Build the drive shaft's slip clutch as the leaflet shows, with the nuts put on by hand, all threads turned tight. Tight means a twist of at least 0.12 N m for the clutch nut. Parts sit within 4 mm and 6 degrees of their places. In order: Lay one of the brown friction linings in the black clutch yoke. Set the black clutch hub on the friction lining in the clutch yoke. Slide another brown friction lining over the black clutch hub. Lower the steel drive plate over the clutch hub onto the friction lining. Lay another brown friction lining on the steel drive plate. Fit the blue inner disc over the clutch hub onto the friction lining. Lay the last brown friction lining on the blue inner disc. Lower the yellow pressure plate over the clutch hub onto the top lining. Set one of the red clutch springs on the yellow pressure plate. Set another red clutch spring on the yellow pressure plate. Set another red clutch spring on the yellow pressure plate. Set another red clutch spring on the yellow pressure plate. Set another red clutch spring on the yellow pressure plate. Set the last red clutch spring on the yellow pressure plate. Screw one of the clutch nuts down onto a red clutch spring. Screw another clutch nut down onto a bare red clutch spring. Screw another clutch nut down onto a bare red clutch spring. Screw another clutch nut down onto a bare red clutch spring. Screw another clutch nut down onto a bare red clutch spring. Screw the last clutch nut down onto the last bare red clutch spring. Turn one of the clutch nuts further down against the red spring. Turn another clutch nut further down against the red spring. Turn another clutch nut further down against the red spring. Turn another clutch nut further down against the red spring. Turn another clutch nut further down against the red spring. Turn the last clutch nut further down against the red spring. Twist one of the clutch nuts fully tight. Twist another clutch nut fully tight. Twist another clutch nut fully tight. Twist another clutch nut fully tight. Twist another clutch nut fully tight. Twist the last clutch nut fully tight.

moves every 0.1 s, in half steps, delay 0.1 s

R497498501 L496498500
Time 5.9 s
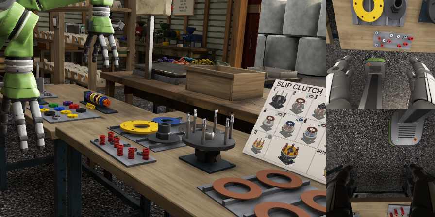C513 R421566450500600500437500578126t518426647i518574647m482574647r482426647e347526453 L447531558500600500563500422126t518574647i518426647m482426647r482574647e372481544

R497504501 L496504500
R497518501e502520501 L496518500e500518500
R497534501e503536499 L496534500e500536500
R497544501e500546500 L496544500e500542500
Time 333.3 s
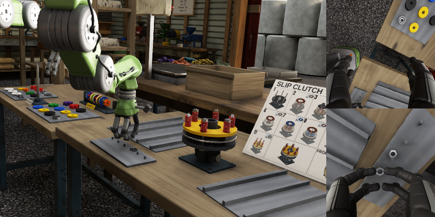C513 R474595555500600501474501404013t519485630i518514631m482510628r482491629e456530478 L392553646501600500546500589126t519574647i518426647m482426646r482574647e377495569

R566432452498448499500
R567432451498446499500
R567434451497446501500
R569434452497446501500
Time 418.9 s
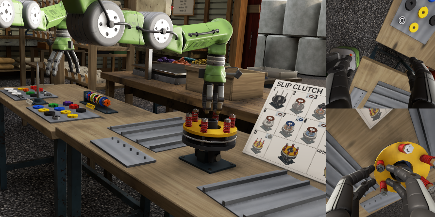C513 R543565548499600500504500400023t518480646i518520646m482520646r482481646e490502492 L392553646500600500546500589126t519574647i518426647m482426646r482574647e377495569

R498498496501502498500t500505500i500495500m500495500r500504500
Rr500504500
Rt500505500i500495500m500495500r500504500
Rt501500500i500495500m500495500r500504500
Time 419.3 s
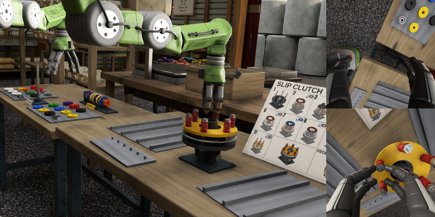C513 R543565548500600500503500400015t518484647i518515647m482515646r482485646e489501491 L392553646500600500546500589126t519574647i518426647m482426646r482574647e377495569

Ri500499500m500495500r500504500
Rm500495500r500504500
Rm500495500r500505500
R498498499500510500500m500495500
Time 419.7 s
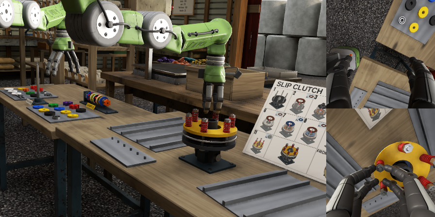C513 R543565548500600500503500400016t519483647i518515647m482509647r482489646e489501491 L392553646500600500546500589126t519574647i518426647m482426646r482574647e377495569

R499498502500528500500m500495500r500505500
R502498508500564500500m500496500r500505500
R505498512500596500500t500502499i500498499m500499499r500501499
R506500513500612500500t500514494i500480491m500482490r500518490
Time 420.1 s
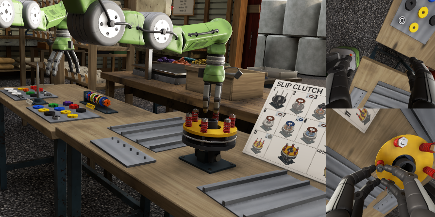C513 R544564550500600500460500408016t519483647i518516647m482506647r482493647e491502493 L392553646500600500546500589126t519574647i518426647m482426646r482574647e377495569

R507500511500616500500t500526487i500463479m500466476r500533477
R510498510500618500500t500532481i500454467m500458465r500541467e514496515
R511496509501616498500e515494513
R511496509503616499500t499528483i500458469m500460467
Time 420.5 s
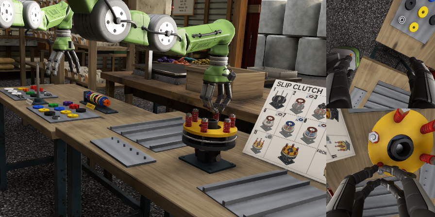C513 R547565551500600499404500472003t520491644i518510645m482504645r482495645e493503495 L392553645500600500546499589126t519574647i518426647m482426646r482574647e378496569

R513494510503616499500t498525485m500460467
R515492511501616498500t498524485i500461471
R520492509501614498500t498515491i500463473m500459467r500541468
R522494506502616497500
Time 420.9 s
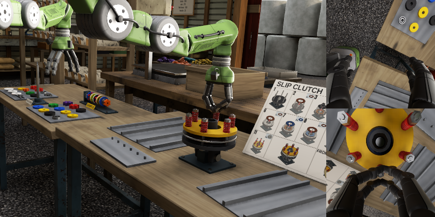C513 R548565550499600499417499555000t520501639i518506643m482504645r482495645e495505496 L391553645501600501546499589126t519574647i518426647m482426646r482574647e377496570

R526496499502616497500t499490508i500506503m500500502r500501502
R524496491502616497500t498491508
R522498482501616498500t498492507
R518502476501616498500t497496504m500498499
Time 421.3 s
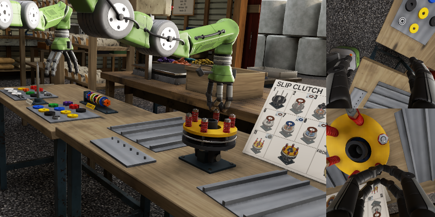C513 R550564550499600500489500599000t521500643i518512647m482506648r482493648e496508495 L391554646501600500546500589126t519574647i518426647m482426646r482574647e377496570

R513504473499616497500t497503499i500481492m500480490r500520490
R508504474499594497500t497514491i500463479m500465476r500536476
R507504479498546499500t497522483i500453464m500455461r500546461
R509502484498512499500i500454465m500456462r500545462
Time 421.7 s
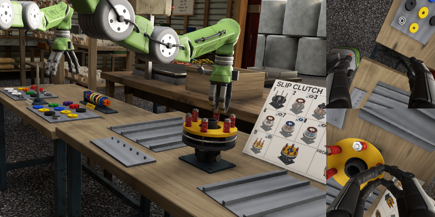C513 R550564548499600500550500586000t521503641i518510647m482504647r482495647e495511494 L391554646501600500546500589126t519574647i518426647m482426646r482574647e377496569

Rt497520485i500455465m500455462r500544463
Ri500458467
R501498494500500500500
hold
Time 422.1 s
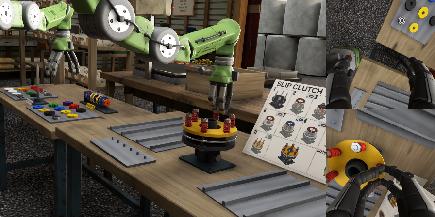C513 R550564548499600500552500586000t521504641i518507646m482504647r482495647e495511494 L391554646500600500546500589126t519574647i518426647m482426646r482574647e377496569

Rt497519486
hold
hold
R499498495500500500500
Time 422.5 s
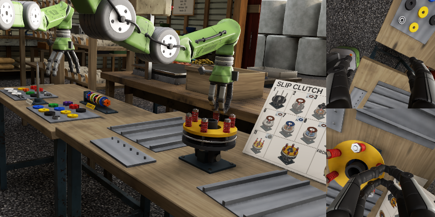C513 R550564548499600500552500585000t521504641i518507646m482504647r482495647e495511494 L392553646500600500546500589126t519574647i518426647m482426646r482574647e377496569

hold
hold
Ri500457466
hold
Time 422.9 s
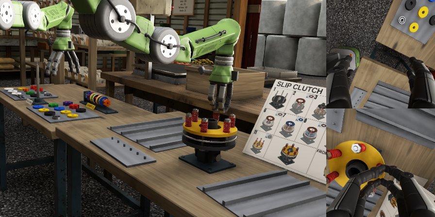C513 R550564548499600501552500585000t521504640i518509647m482504647r482495647e495511494 L392553646500600500546500589126t519574647i518426647m482426646r482574647e377496569

R499498497500500500500
Ri500459466r500543463
Rt498518485m500457462
Rt498517485i500459466r500542463
Rt499515486i500461468m500459464r500540465
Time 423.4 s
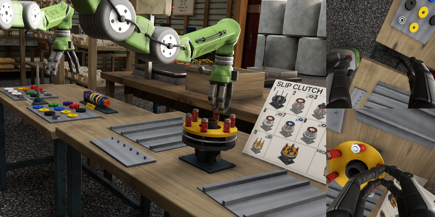C513 R550564548499600500553500585000t520504640i518508646m482504646r482495646e495511494 L392553646500600500546500589126t519574647i518426647m482426646r482574647e377496569

Rt499504494i500475482m500474480r500525480
Rt499485503i500500497m500502496r500498496
Rt499474506i500516502m500520501r500481501
Rt500475507i500517503m500520502r500481502
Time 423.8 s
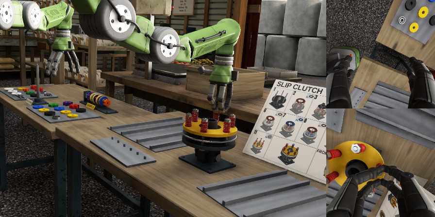C513 R550564548499600500552500585000t520497639i518508645m482506644r482493644e495511494 L392553646500600500546500589126t519574647i518426647m482426646r482574647e377496569

Rt499483505i500514503m500516503r500484503
Rt499496502m500506501r500494501
Rt499501501i500501500
Ri500499499m500499500r500501500
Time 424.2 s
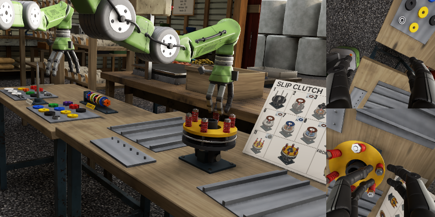C513 R550564548499600500552500585031t519476646i518523648m482523647r482477646e495511494 L392553646500600500546500589126t519574647i518426647m482426646r482574647e377496569

Rt500502500i500498499r500502500
Rm500498500
R503498490501498498500r500502500
R508498486t500501501i500499500
R508498486498498499500m500499500
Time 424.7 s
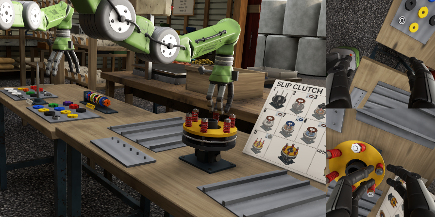C513 R551564547500600501552500586027t519478646i518521647m482521647r482479646e495511493 L392553646500600500546500589126t519574647i518426647m482426646r482574647e377496569

R506496490
Rt500501500i500499499m500499500r500501500
R500498496501500498500
hold
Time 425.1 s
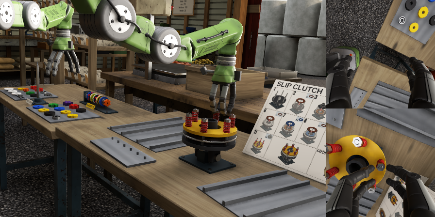C513 R552564546500600500551500586025t519479647i518520647m482520647r482480646e496511493 L392553646500600500546500589126t519574647i518426647m482426646r482574647e377496569

hold
R496498495500528500500
R492500493500554500500
R491502492500564500500
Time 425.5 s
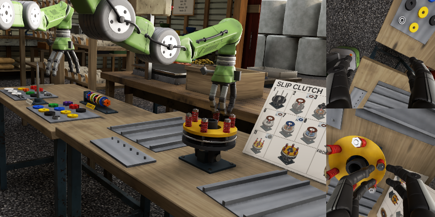C513 R552564545500600500563500578024t519480647i518520646m482520647r482480646e495512492 L392553646500600500546500589126t519574647i518426647m482426646r482574647e377496569

R491502492499558502500
R494500494500536500500
hold
hold
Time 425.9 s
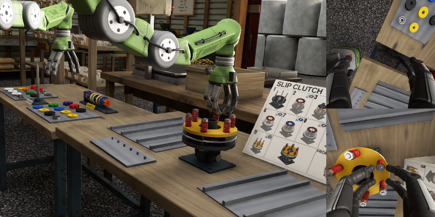C513 R550565544500600500585500552024t519480647i518520646m482520647r482480646e494514492 L392553646500600500546500589126t519574647i518426647m482426646r482574647e377496569

hold
R498498499500494500500
R500498500499480502500
R505498503501442503500
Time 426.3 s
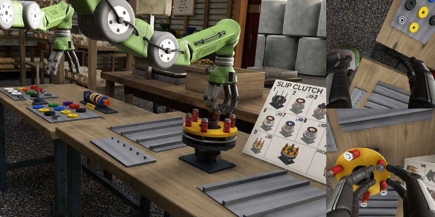C513 R550565545500600500583500555024t519480647i518520646m482520647r482480646e495513492 L392553646500600500546500589126t519574647i518426647m482426646r482574647e377496569

R509498508502406501500
R507498511501390498500
R505498515501386498500
R501498514500384500500
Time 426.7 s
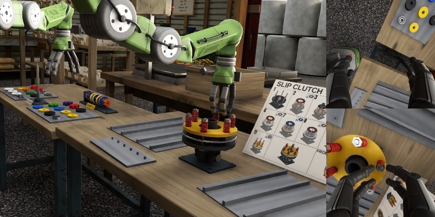C513 R552565547500600500529500596024t519480647i518520646m482520647r482480646e496509494 L392553646500600500546500589126t519574647i518426647m482426646r482574647e377496569

R497498514500384500500
R492498514502386501500
R490498513502386501500
R488498509500386500500
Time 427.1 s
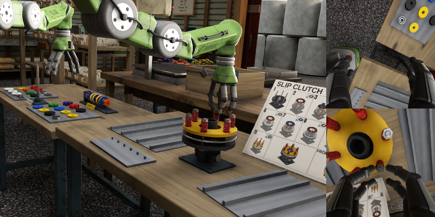C513 R551565551499600500446500584024t519480647i518520646m482520647r482480646e497506496 L392553646500600500546500589126t519574647i518426647m482426646r482574647e377496569

R484498507500386500500
R482498504500384500500
R481498501500384500500
R481498496500386500500
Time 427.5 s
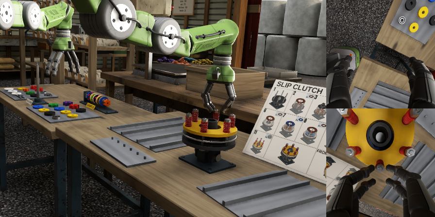C513 R548565553500600500401500514024t519480647i518520646m482520647r482480646e494505497 L392553646500600500546500589126t519574647i518426647m482426646r482574647e377496569

R482498495502394501500
R490498494502434501500e495488497 Le502500504
R496498495500476500500
R499498497500496500500
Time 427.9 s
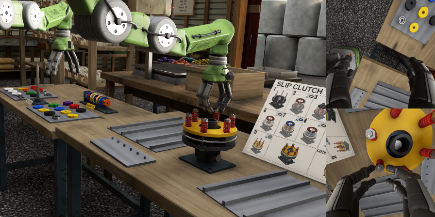C513 R546564552499600500411500454024t519480647i518520646m482520647r482480646e493503496 L392553646500600500546500589126t519574647i518426647m482426646r482574647e377496569

hold
R499498497500498500500t500503500i500498500m500497500r500502500
R496498495500486500500t500505500i500496500m500495500r500504500
R494498494500476500500m500495500r500504500
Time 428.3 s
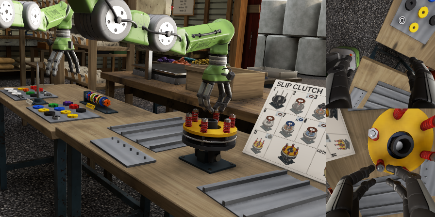C513 R546565552499600500413499451022t519481647i518519646m482519647r482481646e493503496 L392553646500600500546500589126t519574647i518426647m482426646r482574647e377496569

R496498495500482500500t500505500i500496500m500495500r500504500
R498500496500492500500t500505500i500496500m500495500r500504500
Rt499500500i500496500m500495500r500504500
Rt500499500i500501500m500495500r500505500
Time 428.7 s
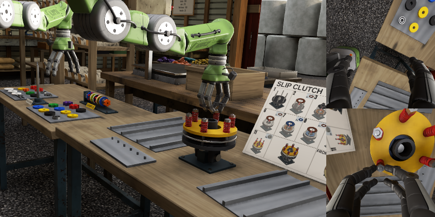C513 R545565552500600500419499442014t519485647i518516647m482513647r482486646e492503495 L392553646500600500546500589126t519574647i518426647m482426646r482574647e377496569

Rm500495500r500505500
R499498497500502500500i500501500m500495500r500505500
R499498497500512500500m500495500r500505500
R503498499500526500500m500496500r500505500
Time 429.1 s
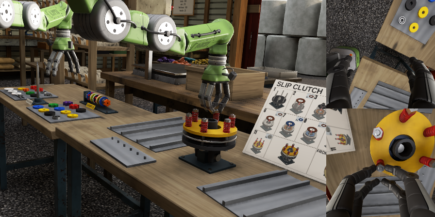C513 R545565552499600499418499443016t519484647i518517647m482507647r482491647e492503496 L392553646500600500546500589126t519574647i518426647m482426646r482574647e377496569

R507498499501560498500t500502499i500498499m500498499r500501499
R513498501501592498500t500515494i500480492m500481490r500518491
R514498499500606500500t500527486i500465480m500466476r500533477
R516498496500610500500t500534479i500456469m500458465r500542466
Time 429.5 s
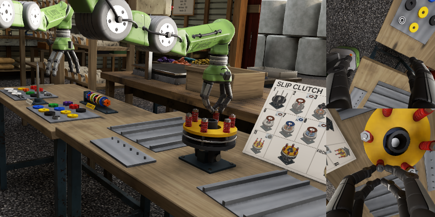C513 R547565553500600500400500491012t519486646i518514646m482504646r482494646e494504497 L392553646500600500546500589126t519574647i518426647m482426646r482574647e377496569

R514498492500610500500i500458470
R513496489500610500500t500532480i500457470
R511496485500610500500
R508498486501606498500r500540468
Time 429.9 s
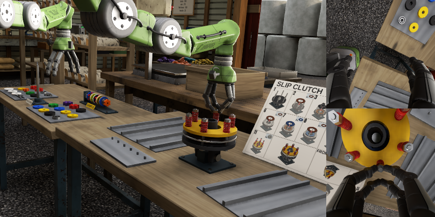C513 R551565552499600500426500567010t518487646i518514645m482504645r482495645e496506496 L392553646500600500546500589126t519574647i518426647m482426646r482574647e377496569

R505496487500582500500
R501496489500554500500
R500496491500542500500
R499496493500538500500
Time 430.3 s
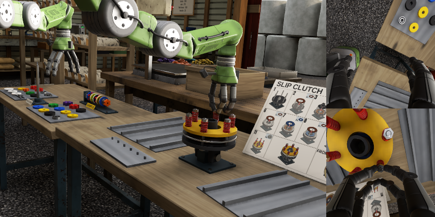C513 R552565550500600500472500596010t518487646i518513645m482504645r482495645e497508495 L392553646500600500546500589126t519574647i518426647m482426646r482574647e377496569

R499496495500524500500
hold
hold
hold
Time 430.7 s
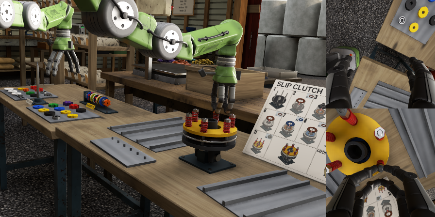C513 R552565549500600500486500599010t518487646i518513645m482504645r482495645e497508495 L392553646500600500546500589126t519574647i518426647m482426646r482574647e377496569

hold
hold
hold
hold
